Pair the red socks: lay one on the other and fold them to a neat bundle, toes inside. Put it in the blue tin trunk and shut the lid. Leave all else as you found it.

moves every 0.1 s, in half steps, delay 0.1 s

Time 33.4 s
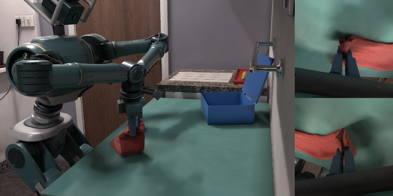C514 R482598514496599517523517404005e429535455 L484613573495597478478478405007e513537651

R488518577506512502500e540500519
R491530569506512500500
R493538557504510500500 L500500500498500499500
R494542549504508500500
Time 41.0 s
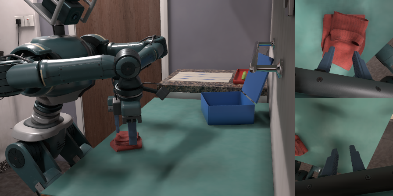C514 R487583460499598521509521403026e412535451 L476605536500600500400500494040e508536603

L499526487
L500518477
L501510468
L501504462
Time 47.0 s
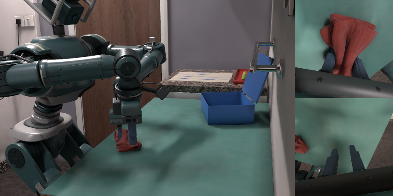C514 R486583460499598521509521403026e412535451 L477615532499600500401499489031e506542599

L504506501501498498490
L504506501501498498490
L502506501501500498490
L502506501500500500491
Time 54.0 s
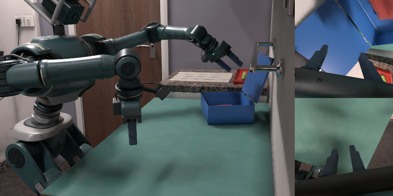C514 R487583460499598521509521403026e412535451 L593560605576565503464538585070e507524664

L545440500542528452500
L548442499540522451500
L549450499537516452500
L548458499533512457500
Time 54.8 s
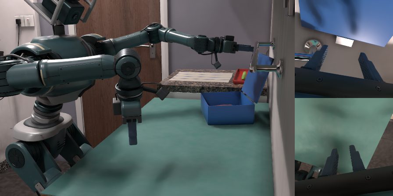C514 R487583460499598521509521403026e412535451 L610541605599512499501501600070e507525663

L500500500
hold
L502500501500500500496
L511502500
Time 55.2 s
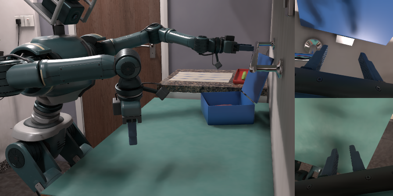C514 R487583460499598521509521403026e412535451 L610541605599510498502499600070e507525662

L523506500
L541510498497500501500
L555512497
L555512497
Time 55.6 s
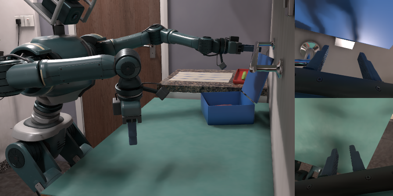C514 R487583460499598521509521403026e412535451 L615542605599510498502500600066e509526660

L546510498
L532506499
L520502499
L508500501
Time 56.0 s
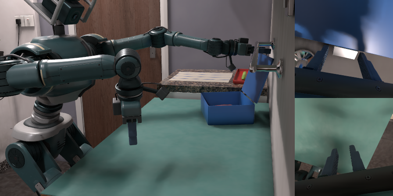C514 R487583460499598521509521403026e412535451 L625544604599511498502500600066e512529652

hold
hold
L500500500500500500480
hold
hold
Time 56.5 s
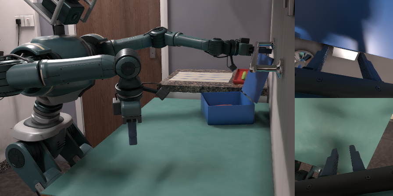C514 R487583460499598521509521403026e412535451 L625544604599511498502500600063e512529651

hold
hold
hold
L500500500500500500494
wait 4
L492498499
L481496499e495486513
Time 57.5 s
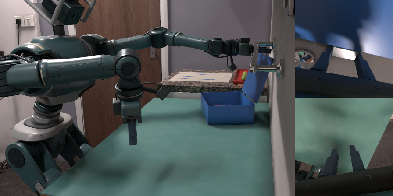C514 R487583460499598521509521403026e412535451 L626544604599511498502500600050e512529651

L461492500
L442490500499498502500
L423494501498498506500
L410498501497498507500
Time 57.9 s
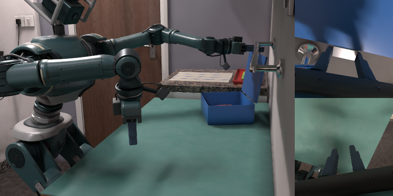C514 R487583460499598521509521403026e412534451 L616542604599510498502499600050e510526657

L404508500498498512500
L402516500497498518500
L404526500496498522500
L404534500497500525500
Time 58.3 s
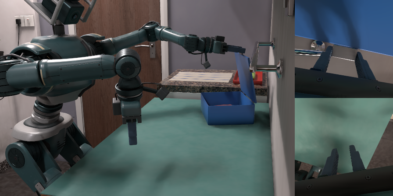C514 R487583460499598521509521403026e412534451 L596543605598519498502499600050e504523668

L408544500497500526500e481492529
L412554501498500529500e483494523
L416564501497500531500
L423572501497500531500
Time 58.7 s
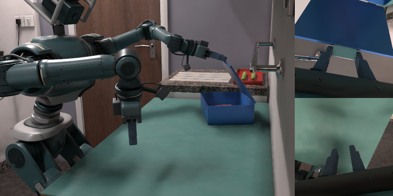C514 R487583460499598521509521403026e412534451 L578553605594535499502499600050e500522674

L432578500498500529500
L439586498497500526500
L447592499497500525500
L458590499498500523500
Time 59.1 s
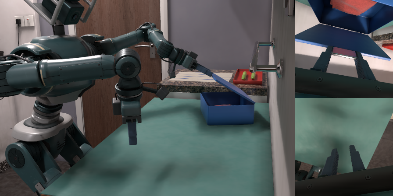C514 R487583460499598521509521403026e412535451 L563569605586552499501499600050e500525677

L470584500497500518500e507520498
L478574500497500514500e507516492
L487556500
L492544499498500506500
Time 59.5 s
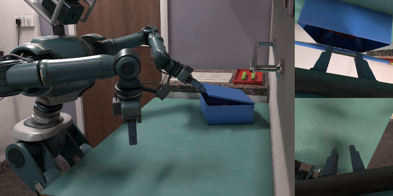C514 R487583460499598521509521403026e412535451 L557585605580560499501500600050e501529676

L494530500
L496522499
L496518499
L498512499
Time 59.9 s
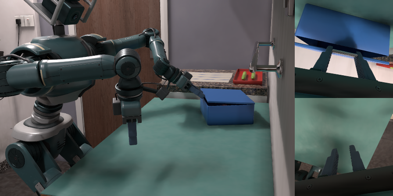C514 R487583460499598521509521403026e412535451 L556591605580560499501500600050e502531675

L498510499
L498508499
L498508499
L498508499
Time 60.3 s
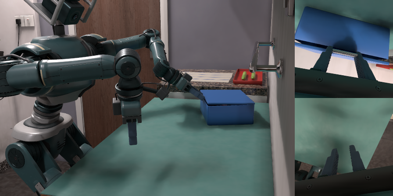C514 R487583460499598521509521403026e412535451 L556593605580560499501500600050e503532675

L498508499
L498508499
L498506499
hold
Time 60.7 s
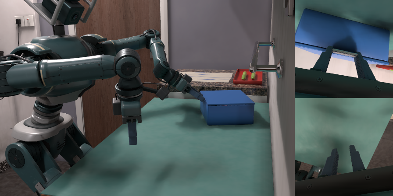C514 R487583460499598521509521403026e412535451 L556594605580560499501500600050e503533675

hold
L498502499499500504510
L498502499499500502507
L500502500499500502500
L502500501
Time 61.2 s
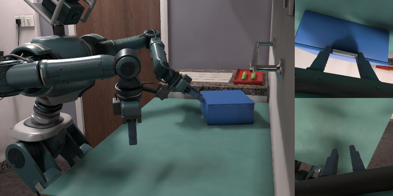C514 R487583460499598521509521403026e412535451 L556594605579561499501500600057e503533675

L502498501499500502515
L497494501500500500500
L489488500
L478476500499500502500
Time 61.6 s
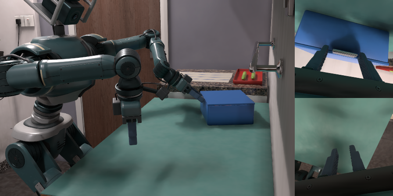C514 R487583460499598521509521403026e412535451 L556594605579562499501500600071e503533675

L472464500500500504500
L468452501500500511500
L466442500500500517500
L468436501500500522500
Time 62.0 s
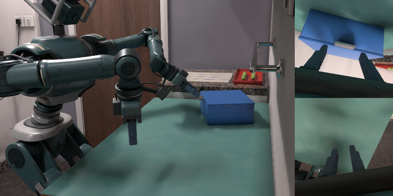C514 R487583460499598521509521403026e412535451 L550587605576564499501500600072e501530677

L470438500500500522500
L477452500499500519500e487470506
L487470501500500513500
L496486500
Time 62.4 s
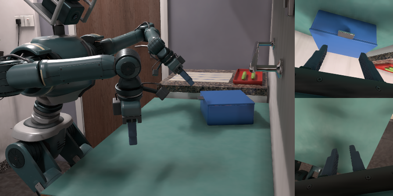C514 R487583460499598521509521403026e412535451 L545576605567574499501501600072e497523679

L498496499
hold
hold
hold
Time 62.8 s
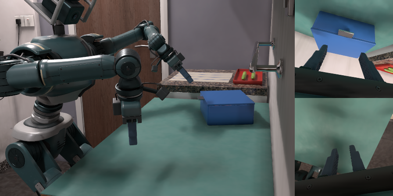C514 R487583460499598521509521403026e412534451 L543573605564577499501501600072e497522680

hold
hold
hold
hold
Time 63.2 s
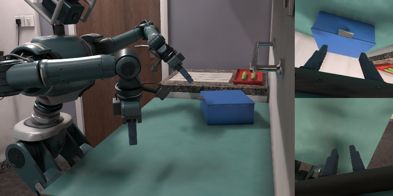C514 R487583460499598521509521403026e412534451 L543573605564576499501501600072e497522680

hold
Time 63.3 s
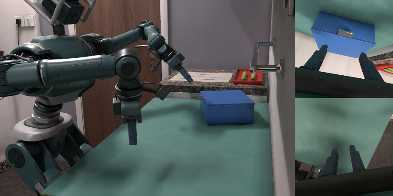C514 R487583460499598521509521403026e412534451 L543573605564576499501501600072e497522680

hold
hold
hold
hold
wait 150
done
